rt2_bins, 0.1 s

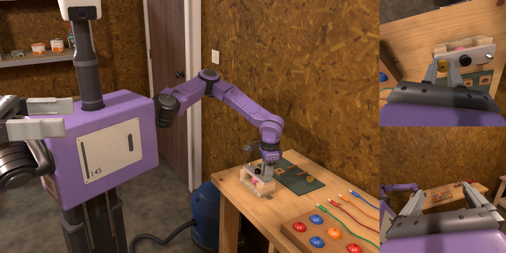R 369 -203 571, 52 85 -7, 86 -52 4, 94. L 336 523 88, 0 0 -100, -77 64 0, 27. Base. Camera 841 -365 757, -66 63 -42, 70 72 -2

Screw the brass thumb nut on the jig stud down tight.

0 128 128 128 128 128 128 0 128 128 128 128 128 132 254 128 128 128
